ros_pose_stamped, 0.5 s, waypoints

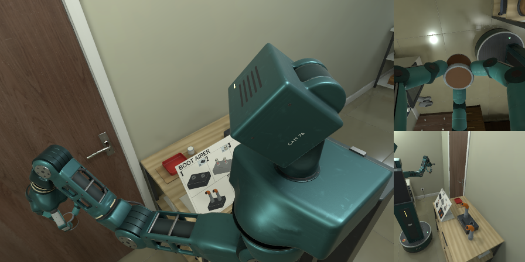R 418 -449 405, 0 0 -100, -80 60 0, 32, tips 0 -26 150, 21 12 150, -20 12 150. Base. Camera 289 148 1009, -40 -68 -61, -81 58 -11
pose: {position: {x: 0.4175, y: -0.4492, z: 0.4053}, orientation: {x: 0.447, y: -0.894, z: -0.001, w: 0.000}}
gripper: {position: 0.0320}
thumb: {thumb_x: 0.0000, thumb_y: -0.0258, thumb_z: 0.1503}
index: {index_x: 0.0208, index_y: 0.0120, index_z: 0.1500}
middle: {middle_x: -0.0199, middle_y: 0.0115, middle_z: 0.1497}
base: {forward: 0.0000, left: 0.0000, turn_left: 0.000}

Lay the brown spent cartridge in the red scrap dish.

pose: {position: {x: 0.4179, y: -0.4504, z: 0.4054}, orientation: {x: 0.447, y: -0.894, z: -0.001, w: 0.000}}
gripper: {position: 0.0171}
thumb: {thumb_x: 0.0000, thumb_y: 0.0028, thumb_z: 0.1346}
index: {index_x: -0.0152, index_y: -0.0090, index_z: 0.1220}
middle: {middle_x: 0.0151, middle_y: -0.0065, middle_z: 0.1248}
base: {forward: 0.0805, left: -0.0076, turn_left: -0.198}
